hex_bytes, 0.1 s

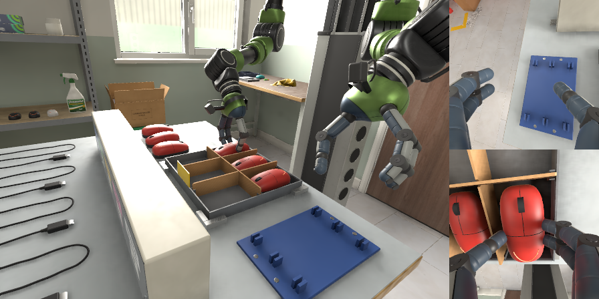R 38 285 664, 5 100 -8, -51 10 85, 43, tips 0 -30 144, 12 30 146, -12 31 146. L 192 161 303, -34 76 -56, -57 30 76, 79, tips 0 49 146, 12 -48 146, -12 -48 147. Camera 333, 2 41 91, 100 -4 0

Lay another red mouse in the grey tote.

80180D80A800800800C518008008008008008008008008008008008008008008005DA800800800800800800800800800
